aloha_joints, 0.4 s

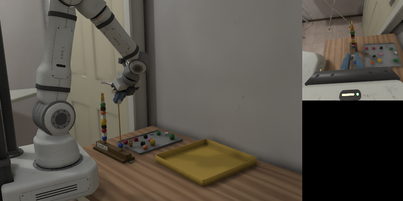R joints -10 6 133 52 57 51, 372 203 269, -15 64 -75, 97 23 0, 16. Torso joints 511. Base. Camera -159 -1109 614, 45 86 -24, 88 -47 -3
[-0.174, 0.111, 2.324, 0.902, 0.989, 0.892, 0.15, 0.511, 0.000, 0.000, 0.000]

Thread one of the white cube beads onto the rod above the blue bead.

[-0.179, 0.131, 2.333, 0.921, 0.968, 0.867, 0.12, 0.511, 0.000, 0.000, 0.000]
